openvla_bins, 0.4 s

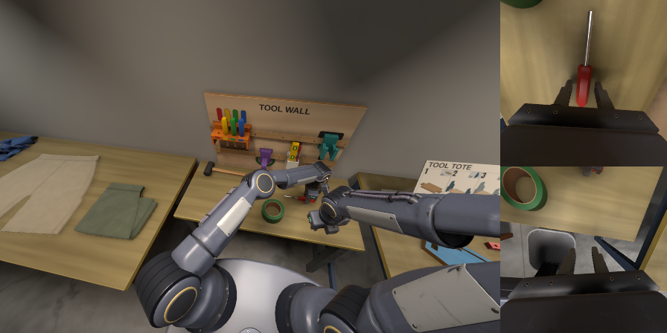R 258 220 609, 12 57 81, 99 -15 -4, 30. L 292 166 868, 0 65 76, 18 -74 64, 42. Base. Camera 1549, 0 -65 -76

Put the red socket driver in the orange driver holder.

128 128 128 128 128 128 70 128 130 131 128 128 128 97 128 128 128
